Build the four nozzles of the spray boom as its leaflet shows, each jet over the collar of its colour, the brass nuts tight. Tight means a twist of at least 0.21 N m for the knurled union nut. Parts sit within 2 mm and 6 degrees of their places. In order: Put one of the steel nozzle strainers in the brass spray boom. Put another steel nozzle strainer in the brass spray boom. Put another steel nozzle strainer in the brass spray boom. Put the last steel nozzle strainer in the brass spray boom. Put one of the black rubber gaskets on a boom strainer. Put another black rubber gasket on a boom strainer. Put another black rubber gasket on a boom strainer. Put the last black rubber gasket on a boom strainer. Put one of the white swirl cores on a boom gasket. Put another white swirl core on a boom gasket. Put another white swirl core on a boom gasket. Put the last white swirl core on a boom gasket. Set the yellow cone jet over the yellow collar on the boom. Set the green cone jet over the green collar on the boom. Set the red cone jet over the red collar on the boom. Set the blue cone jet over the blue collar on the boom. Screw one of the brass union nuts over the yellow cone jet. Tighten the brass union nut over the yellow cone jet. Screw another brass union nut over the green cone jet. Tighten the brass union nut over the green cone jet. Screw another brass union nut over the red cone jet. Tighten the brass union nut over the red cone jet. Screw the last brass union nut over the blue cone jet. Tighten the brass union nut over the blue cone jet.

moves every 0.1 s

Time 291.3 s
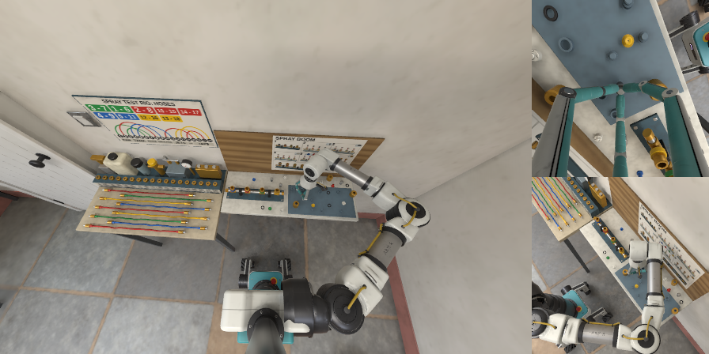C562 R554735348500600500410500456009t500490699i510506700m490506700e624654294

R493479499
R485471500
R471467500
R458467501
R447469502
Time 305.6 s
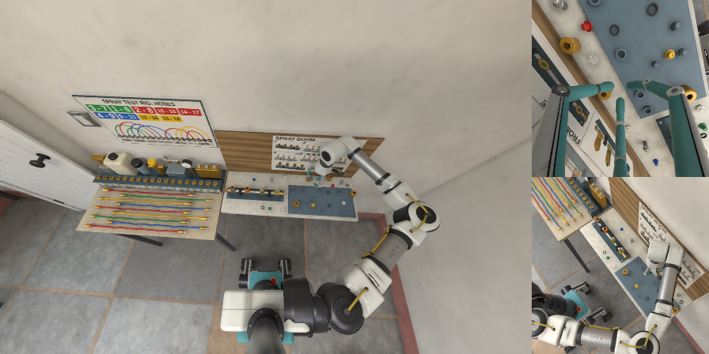C562 R573723364500600506413503451024t500482700i516509700m484509700e627650290

R570508509501503500500
R571508509501504500500
R570508510e513503481
R567509510501503499500e510502485
R561509509501503499500
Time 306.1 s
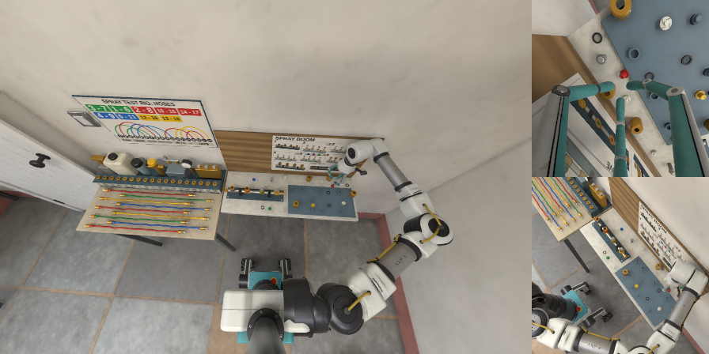C562 R602727368500600506411503455024t500482700i516509700m484509700e633652280

R548511506
R534512504
R518510501
R508505500
hold
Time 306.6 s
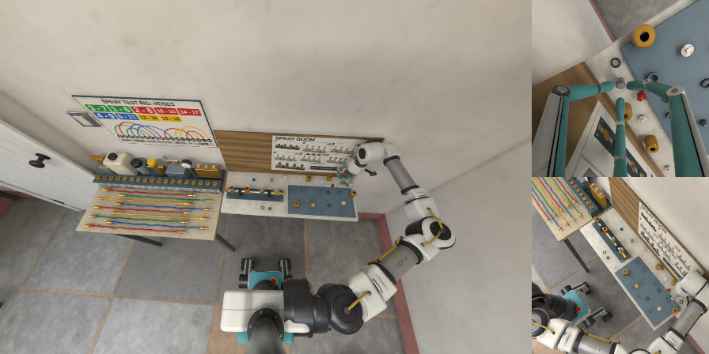C562 R614731370500600507410503456024t500482700i516509700m484509700e635654278

hold
hold
R498498499
hold
R498497499
R498497499
hold
R498498499
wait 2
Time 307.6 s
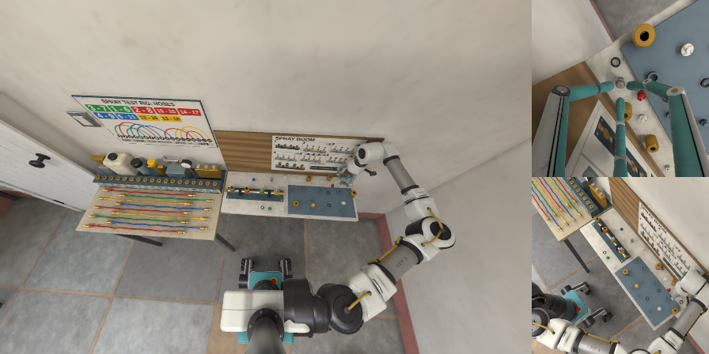C562 R614731370500600507410503456024t500482700i516509700m484509700e635654278

R499505500
R500510501
R500513500
R500512500
R499508499
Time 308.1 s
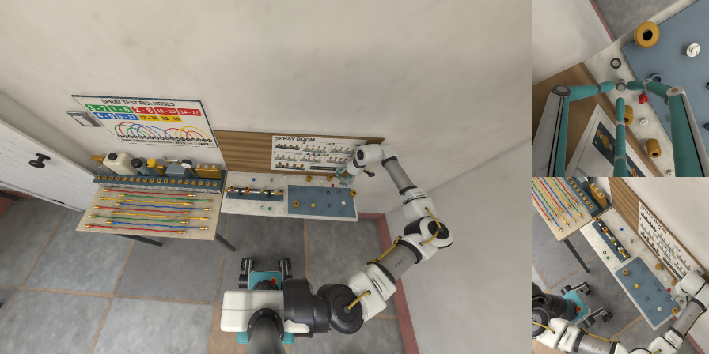C562 R614735370500600507410503456024t500482700i516509700m484509700e634655278

R499505499
hold
hold
hold
Rt500505500i495497500m505497500
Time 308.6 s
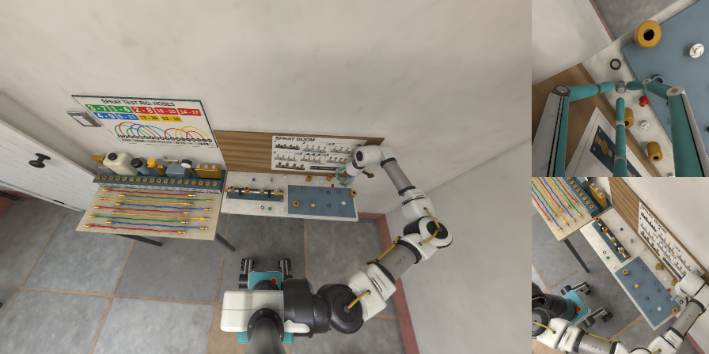C562 R614737370500600507410503456023t500482700i516509700m484509700e634655278

hold
Rt500505500i495497500m505497500
Rt500505500i495497500m505497500
Rt500505500i495497500m505497500
Rt500501500i494497500m501500500
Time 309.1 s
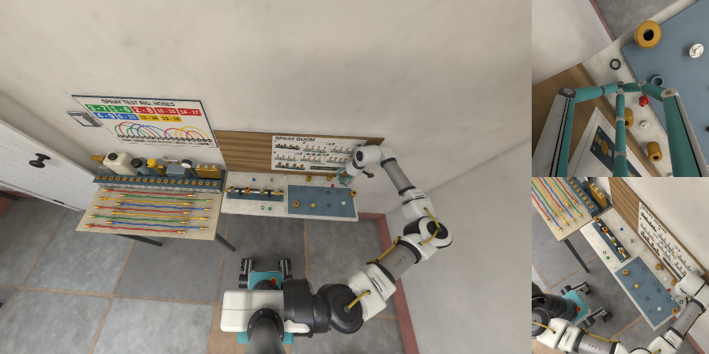C562 R614737370500600507410503456009t500489700i510505700m490506700e634655278

Rt500504498i494497497m505497497
Rt500505498i494497497m507496497
R499495499
R498486498m506497498
R495477492i495496498
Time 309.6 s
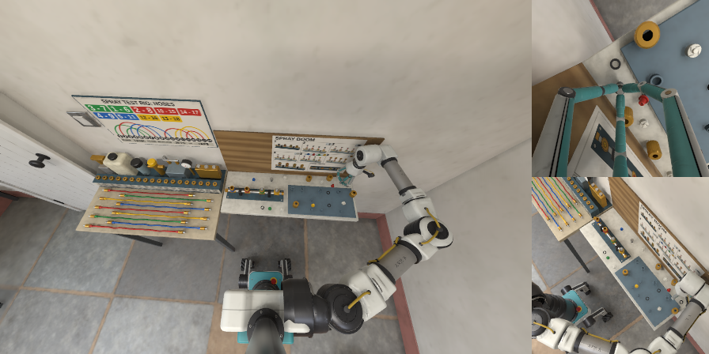C562 R614735370500600507410503456008t500489700i508505700m491505700e634655278

R489469481
R480470465
R472477451
R467486442
R465492437
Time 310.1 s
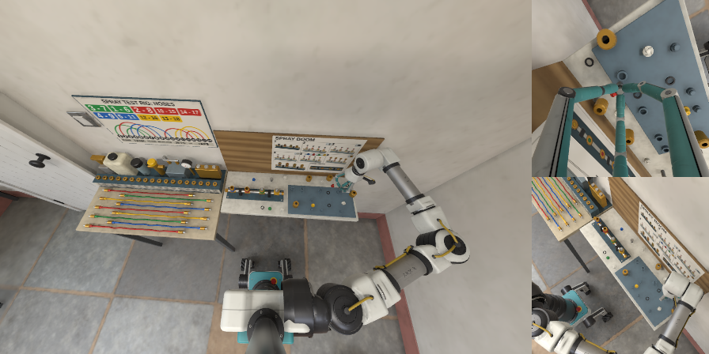C562 R605726354501600508410504456008t500489700i509505700m491506700e640653268

R463495437
R460495438e511498469
R454495446m505495498
R445493457
R436493472
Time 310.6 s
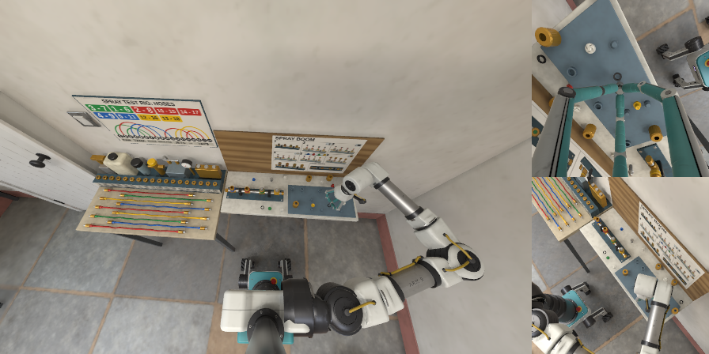C562 R586724332501600508410504456008t500489700i508505700m491505700e643652258

R430491487
R428491497
R427491502e473492556
R427491503
R427491504
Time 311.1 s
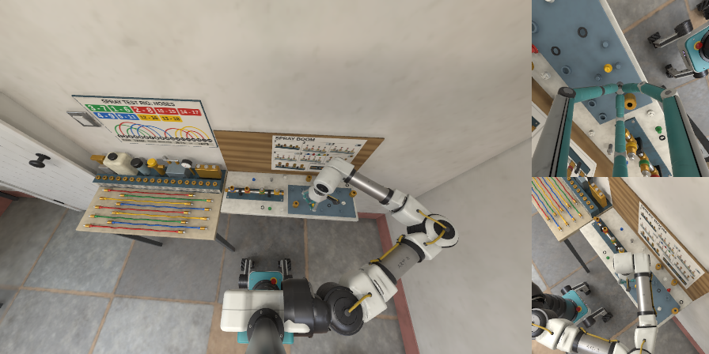C562 R560721331501600507410504456008t500489700i508505700m491505700e634649279

R427491504
R427491503
R427491503e452491550
R427491503
R428491504
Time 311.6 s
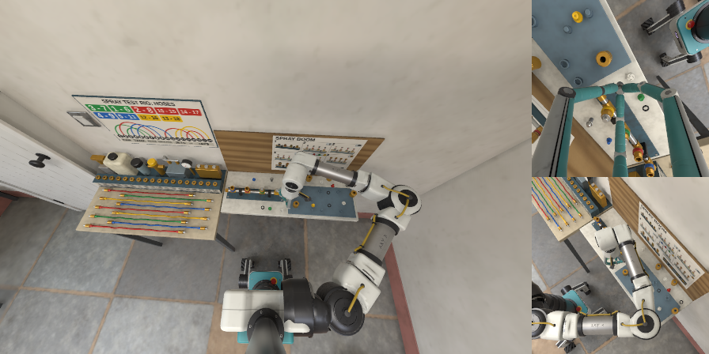C562 R527717333501600507410504456008t500489700i508505700m491505700e614646303

R428491504
R428491506
R428491509
R431491516
R434491526
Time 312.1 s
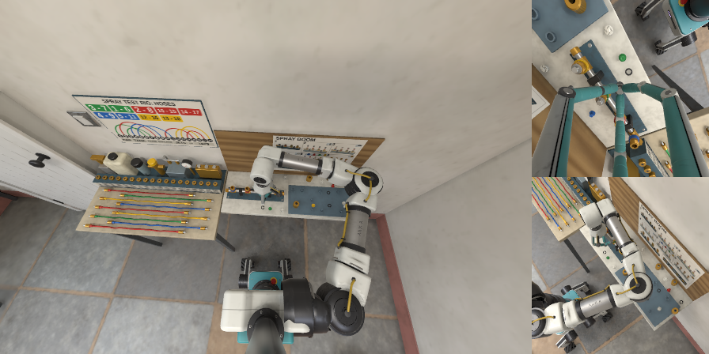C562 R498714337501600507410504456008t500489700i508505700m491505700e587643318

R440493534m506497498
R447495539
R457499536
R469505529
R480508518
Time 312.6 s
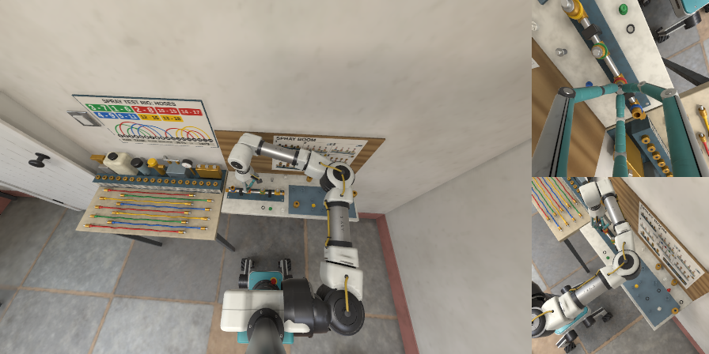C562 R480714351501600506410504456008t500489700i509505700m491505700e566643324

R490506509
hold
hold
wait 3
R500500499
hold
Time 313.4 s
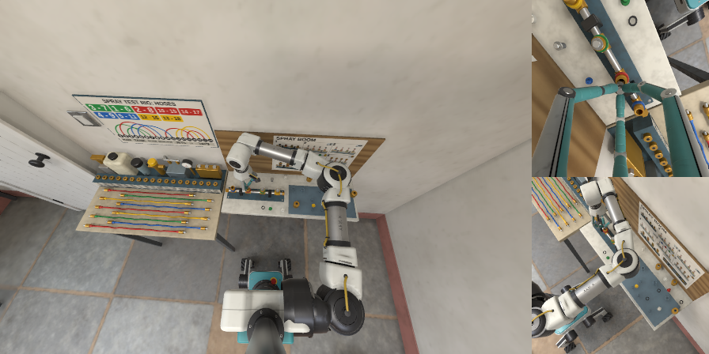C562 R478715353500600507410503456008t500489700i509505700m491505700e564644324

hold
hold
R499500498
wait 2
R499500498
R500501497
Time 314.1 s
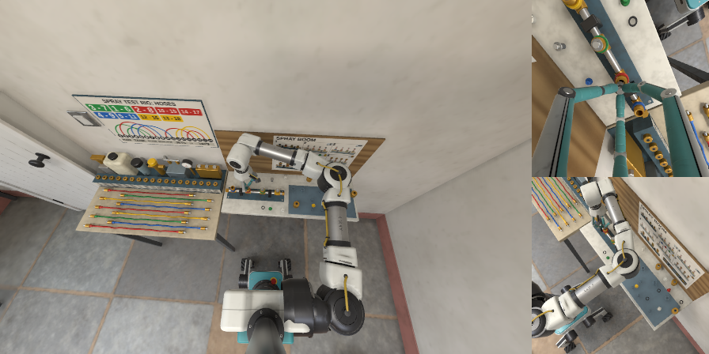C562 R478715353500600507410503456008t500489700i509505700m491505700e564644324

R500502497i496496498
R500503498
R499503498
R499504499
hold
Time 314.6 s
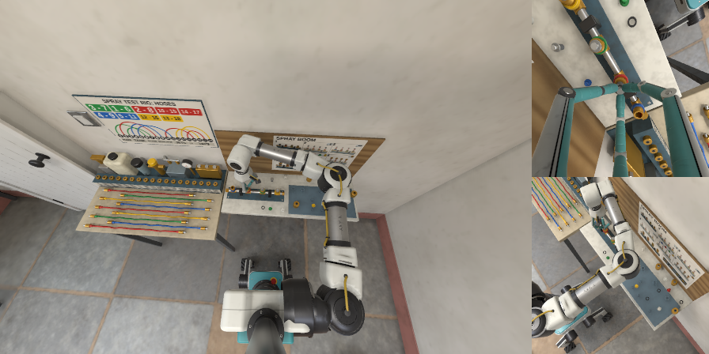C562 R478717352500600507410503456008t500489700i509505700m491505700e564645325

hold
hold
hold
R499503499
R499506499i496497498m505495498
R499509499
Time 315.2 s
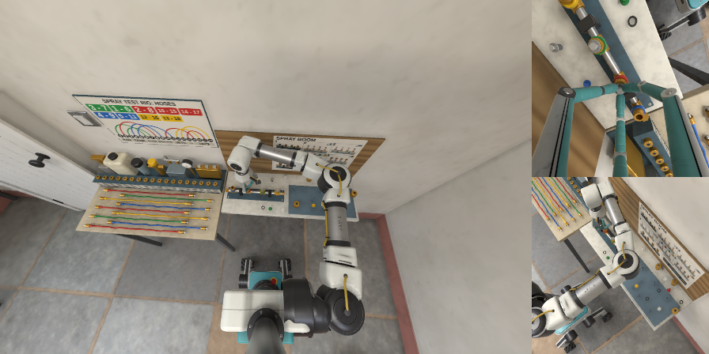C562 R478719352500600507410504456008t500489700i509505700m491505700e564646325

R499509499
R499507498
R499506498t500504499i497498499m504497499
Rt500501500i499499500m502499500
Rt500499500i501500500m500501500
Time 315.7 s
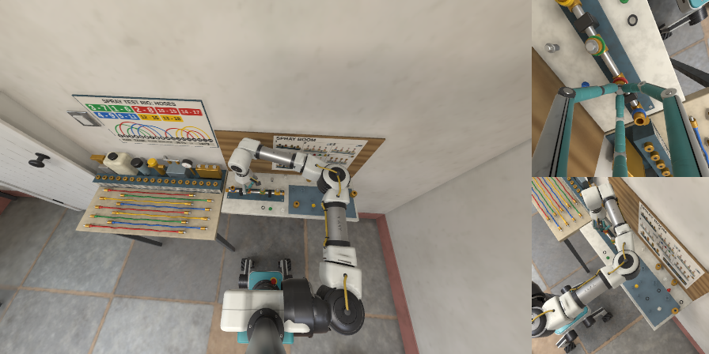C562 R478722352500600507410504456009t500488700i509505700m490505700e564648325

Rt500499500i502501500m499501500
Rt500498500i503501500
Rt500498500i503502500m499501499
Rt500495500i505503500m496503499
hold
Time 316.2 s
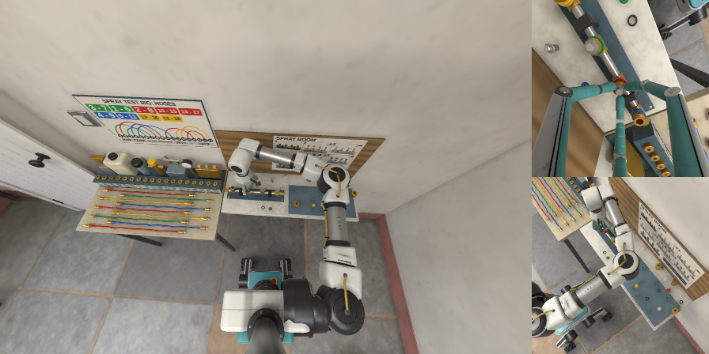C562 R478722352500600507410504456020t500483700i514508700m486508699e564648325

Rt500498500
hold
R499498499
R499495499
R499491499
R499485499e500490499
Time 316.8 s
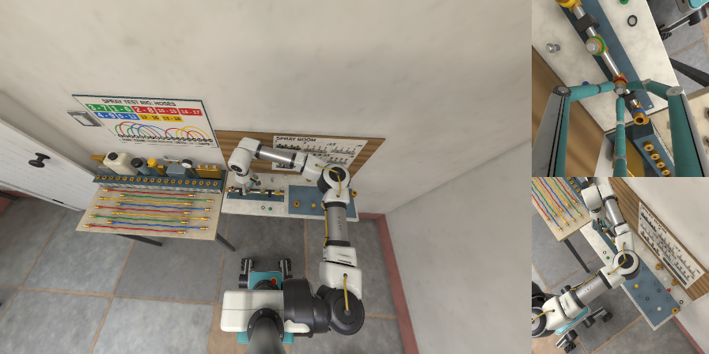C562 R478721352500600507410504456023t500482700i515508700m484509699e564647325

R501481500
R511483506501503500500
R523490514503506500500
R537502523504510501500
R547511530506514501500
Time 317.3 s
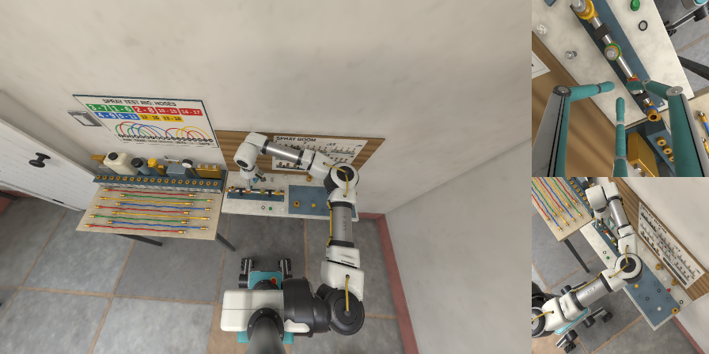C562 R487717358500599510407504463023t500482700i515508700m484509699e570644324

R553518532506516501500
R555521533507516501500
R552523531506515502500
R547523529506514502500
R534523521505511502500
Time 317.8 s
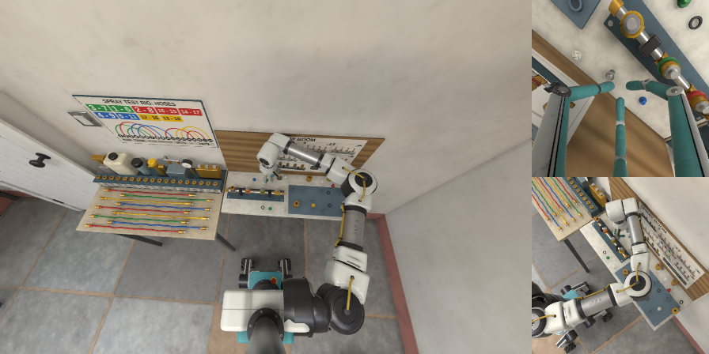C562 R508726372501598519401504485023t500482700i515508700m484509699e586648320

R522522513503507501500
R510515506
hold
hold
hold
hold
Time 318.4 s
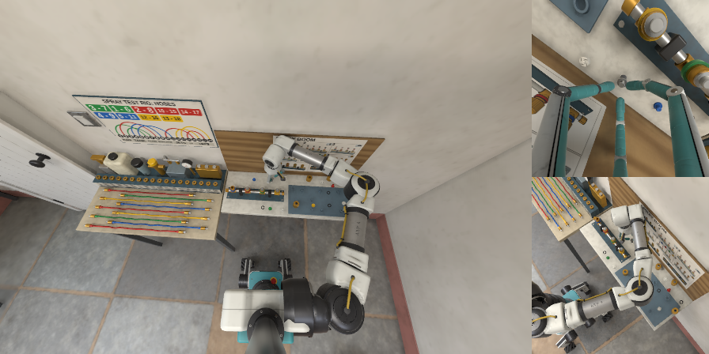C562 R512731375501598520401503489023t500482700i515508700m484509699e589652318

R499505499
R499510499
R500513499
R500511500
R499508500
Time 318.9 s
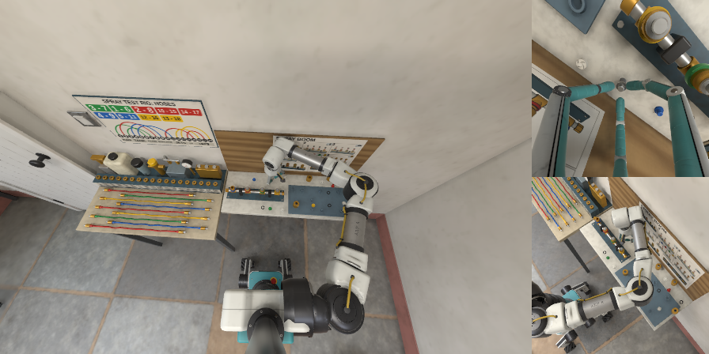C562 R512735375501598520401503489023t500482700i515508700m484509699e589654318

R499505499
hold
R499500499
hold
Rt500507499i495498500m504498500
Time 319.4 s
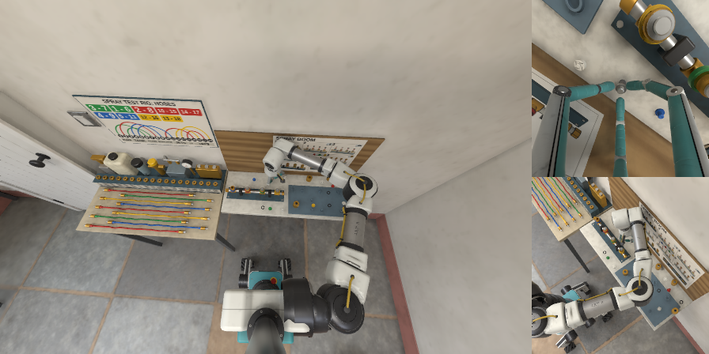C562 R512737375501598520401503489023t500482700i515508700m484509699e589654318

hold
Rt500506500i495497500m504498500
Rt500504500i495497500m504498500
Rt500505500i495497500m504498500
Rt500501499i498499499m501499499
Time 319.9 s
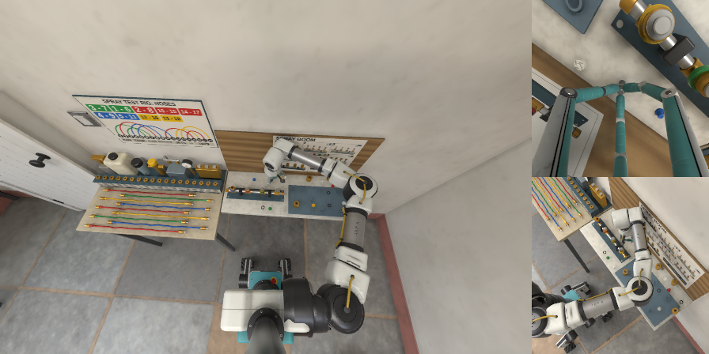C562 R512737375501598520401503489009t500491700i509506701m489506700e589654318

Rt500504498i494496497m505497498
hold
R499496499m506497498
R499489499t500504499
R495479497
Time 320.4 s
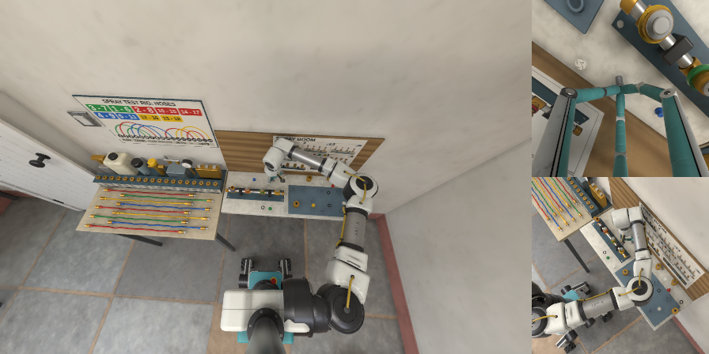C562 R512736375501598520401503489001t500493698i506503698m493504698e589654318

R487470494i497499499
R473467489t500502500
R459470484t500502501i498499501m501499502e473482509
R448475480t500503501
R443478478i497498501m503498501
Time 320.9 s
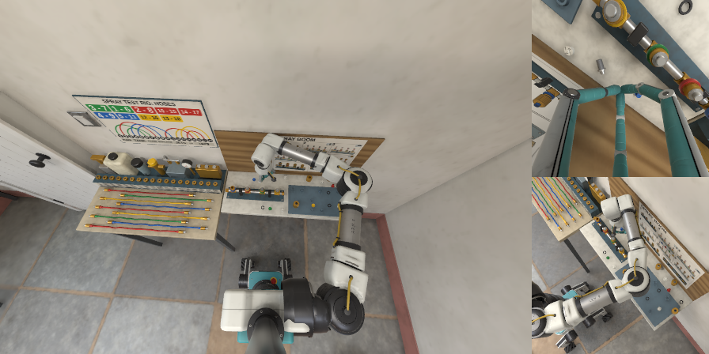C562 R498723370501598520401503489000t500495700i505504700m494504700e581647321

R448483479t500502499i498498499m502498499
R466489486t500506498i493495497m507496497
R483494493501499500500m507496497
hold
hold
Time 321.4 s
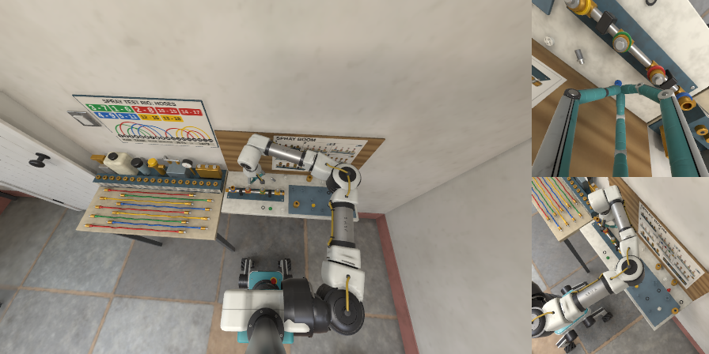C562 R488720366501598521401504489000t500495700i505503700m495503700e572645323

R500498499
R504494501500496499500t500503498i496497498m504497498
R509492503500491498500t500494499i504502499m496502499
R521498508500482496500t500484500i513507500m488507500
R532510512500474494500t500483500i515508500m486508500
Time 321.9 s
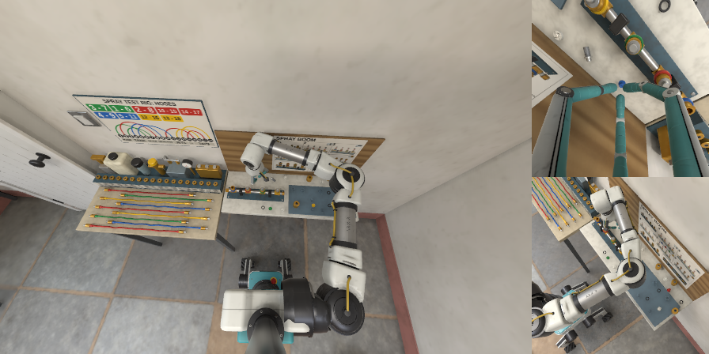C562 R492719368501598521403506476019t500483700i513508700m487508699e575644323

R540521516500467492500
R543528518500463491500
R542530517501462491500i501501500
R538531515501464492500
R528529511501472494500
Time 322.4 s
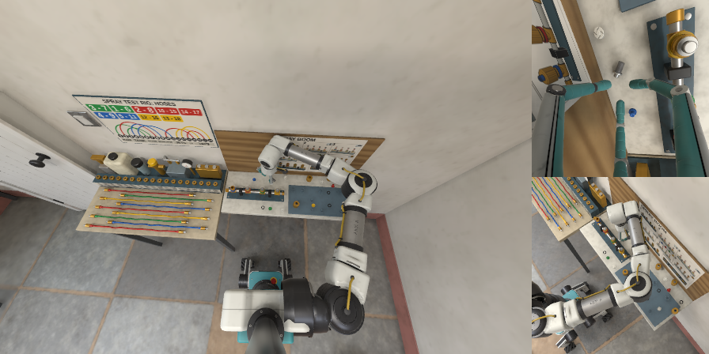C562 R509731375501598522429516432034t500476699i520512699m480512699e586649319

R518526506500482496500
R508517503500491497500
hold
hold
hold
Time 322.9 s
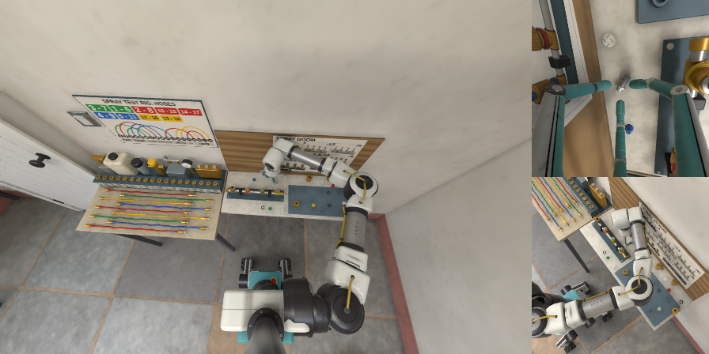C562 R512737376502598522438518424034t500476699i520512699m480512699e589653318

R499506498
R500512498
R500515498
R500512499
R499509499
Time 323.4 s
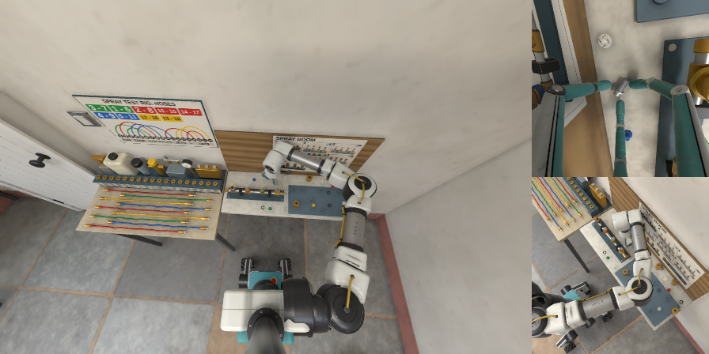C562 R513741376502597522438518424034t500476699i520512699m480512699e589655318

R499506499
hold
hold
Rt500504500i496498500m504498500
hold
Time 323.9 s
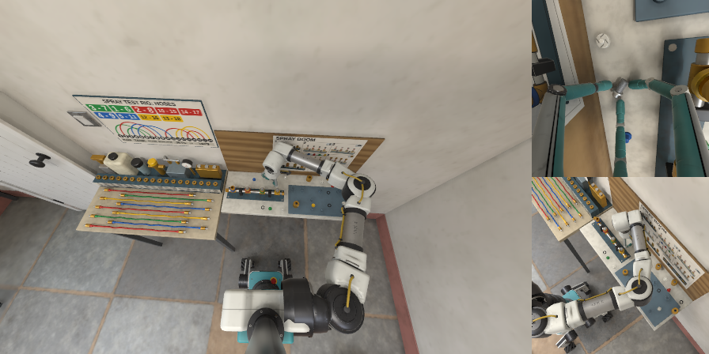C562 R513742376502598522438518424032t500478699i519511699m481511699e589656319

Rt500504500m504498500
Rt500504500i497499500m504498500
Rt500504500i497499501m504498500
Rt500504500i497499501m504498500
Rt500499500i497498501m499500500
